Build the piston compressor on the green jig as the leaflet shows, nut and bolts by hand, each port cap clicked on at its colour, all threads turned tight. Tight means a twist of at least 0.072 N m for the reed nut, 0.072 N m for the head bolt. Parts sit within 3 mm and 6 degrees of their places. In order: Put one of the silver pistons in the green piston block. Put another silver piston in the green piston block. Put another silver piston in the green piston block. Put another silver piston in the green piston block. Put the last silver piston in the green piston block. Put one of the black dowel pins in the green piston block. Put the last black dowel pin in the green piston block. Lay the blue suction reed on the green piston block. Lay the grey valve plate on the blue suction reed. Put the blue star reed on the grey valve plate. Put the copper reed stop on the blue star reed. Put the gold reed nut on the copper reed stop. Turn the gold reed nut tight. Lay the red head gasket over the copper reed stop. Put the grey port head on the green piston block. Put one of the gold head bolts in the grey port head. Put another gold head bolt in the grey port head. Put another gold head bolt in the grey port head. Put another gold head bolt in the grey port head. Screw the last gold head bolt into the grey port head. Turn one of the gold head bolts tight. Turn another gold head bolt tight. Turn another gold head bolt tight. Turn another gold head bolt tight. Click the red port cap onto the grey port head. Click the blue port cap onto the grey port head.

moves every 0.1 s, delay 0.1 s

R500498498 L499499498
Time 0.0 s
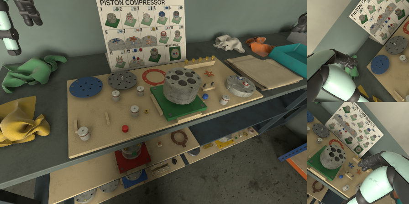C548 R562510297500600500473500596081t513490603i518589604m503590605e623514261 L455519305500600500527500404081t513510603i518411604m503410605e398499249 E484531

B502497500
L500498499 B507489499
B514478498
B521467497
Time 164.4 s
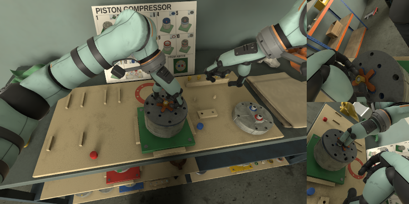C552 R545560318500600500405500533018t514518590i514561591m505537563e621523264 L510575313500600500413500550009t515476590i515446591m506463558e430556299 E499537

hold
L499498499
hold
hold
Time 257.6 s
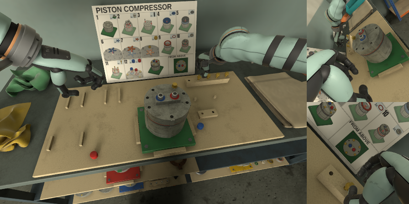C552 R550591366500600499481501598012t515522591i514557592m506536562e602533287 L463553305500600500411500455015t514480591i514442591m505463562e378526264 E499537

R502500502501502500500
hold
hold
R500505498501501500500
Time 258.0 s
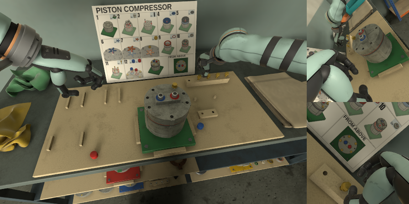C552 R551592368500600500485500599012t515522591i514557592m506536562e601533288 L463553305500600500411500455015t514480591i514442591m505463562e378526264 E499537

R501510497501502500500
R501511498500502500500
R500509498e496503503
R500505498
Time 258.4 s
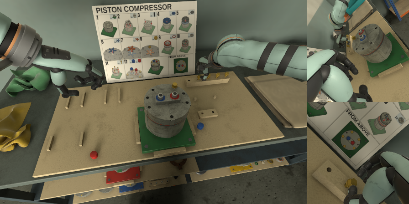C552 R551597368500600500487500599012t515522591i514557592m506536562e601535289 L463553305500600500411500455015t514480591i514442591m505463562e378526264 E499537

R500500499
hold
Rt500502500i500497500
Rt500504500i501495500
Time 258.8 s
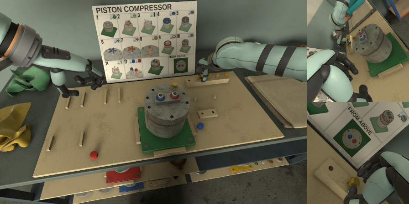C552 R551598368500600500487500599012t515522591i514557592m506536562e601535289 L463553305500600500411500455015t514480591i514442591m505463562e378526264 E499537

Rt500504500i501495500
Rt500503500i501495500
Rt500498500i501495500
Ri500495500
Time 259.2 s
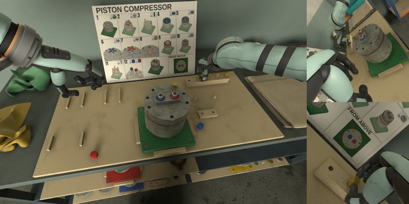C552 R551597368500600500487500599006t515525591i515551592m506536562e601535289 L463553305500600500411500455015t514480591i514442591m505463562e378526264 E499537

Ri500495500
Ri501495500
Rt500502499i500499499
Rt500505498i500497498m500500499
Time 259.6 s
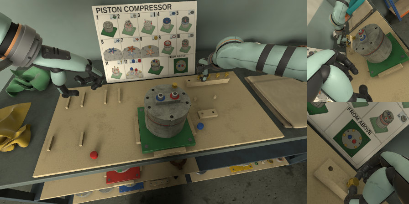C552 R551597368500600500487500599006t515522591i516547592m506536562e601535289 L463553305500600500411500455015t514480591i514442591m505463562e378526264 E499537

Rt501508497i501495496m500500497
Ri502493496
Rm500500497
Rt500506497i501492495m500500497
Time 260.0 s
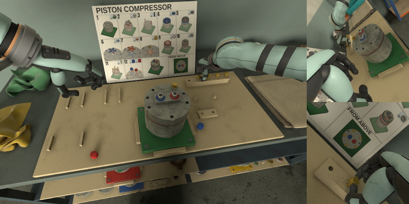C552 R551597368500600500487500599005t515525591i516548593m506537559e601535289 L463553305500600500411500455015t514480591i514442591m505463562e378526264 E499537

hold
hold
R500496499m500500497
R500493499
